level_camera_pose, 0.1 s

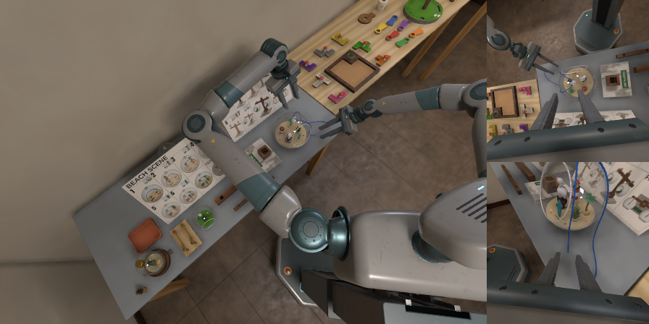R 306 1069 572, -65 76 0, 0 0 100, 39. L 125 815 589, 30 95 -4, -75 21 -63, 50. Base. Camera 1898, -8 93 37, 100 9 0
R577767393435576500500500600039 L531704397530595496425521437050 B500500500

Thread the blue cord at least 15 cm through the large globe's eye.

R580759393435576500500500600052
